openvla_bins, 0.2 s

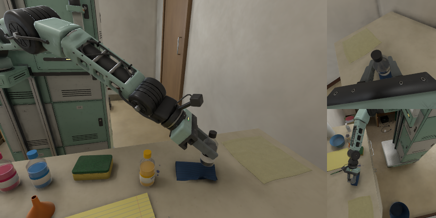R 131 108 437, 77 63 14, -17 41 -90, 37. Camera 1166, 5 -91 -42

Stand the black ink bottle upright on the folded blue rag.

128 136 131 127 128 128 68
